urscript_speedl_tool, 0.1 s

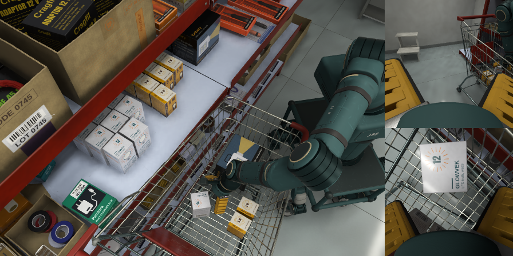R 77 1162 411, -40 91 -10, -25 0 97, 87. L 827 715 330, -82 10 -57, -55 14 82, 87. Camera 1776, 0 85 52, 100 0 0

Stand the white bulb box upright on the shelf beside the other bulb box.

speedl(in_tool([0.015, -0.011, 0.092, 0.00, 0.00, 0.00]), a=5) # right
rq_move(1) # right
speedl(in_tool([0.000, -0.001, -0.001, 0.00, 0.00, 0.00]), a=5) # left
rq_move(1) # left
